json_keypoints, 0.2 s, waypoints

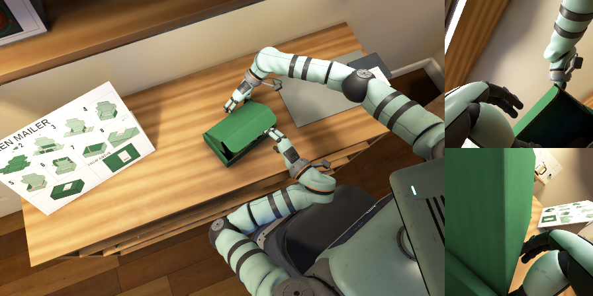R 597 -52 868, 0 18 -98, 5 98 17, 60, tips 13 3 105, 18 76 105, 3 76 105. L 401 -25 981, 70 0 -72, -72 0 -70, 50, tips 12 -9 105, 19 -73 105, 4 -70 105. Base. Camera 233 273 1826, 27 -18 -94, -62 -78 -3
{"right": {"points": [597.4, -73.2, 985.9, 595.5, -91.6, 860.7, 599.2, -12.7, 874.8], "thumb": [12.9, 3.0, 104.7], "index": [17.8, 76.0, 105.3], "middle": [3.4, 75.6, 105.4]}, "left": {"points": [317.1, -24.3, 1067.0, 375.8, -24.4, 956.6, 426.0, -24.7, 1005.6], "thumb": [12.0, -8.6, 104.5], "index": [18.5, -73.2, 104.7], "middle": [3.6, -69.7, 105.4]}, "base": [0.0, 0.0, 0.000]}

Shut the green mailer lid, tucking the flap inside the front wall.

{"right": {"points": [596.9, -72.8, 985.6, 595.5, -91.7, 860.5, 599.6, -12.7, 874.2], "thumb": [14.2, 3.4, 104.8], "index": [18.6, 76.5, 105.4], "middle": [3.4, 75.8, 105.4]}, "left": {"points": [337.6, -25.9, 1112.6, 374.1, -25.0, 993.1, 432.2, -25.0, 1031.0], "thumb": [13.0, -8.6, 104.4], "index": [17.7, -70.4, 105.2], "middle": [3.5, -70.6, 105.3]}, "base": [0.1, 0.0, 0.001]}
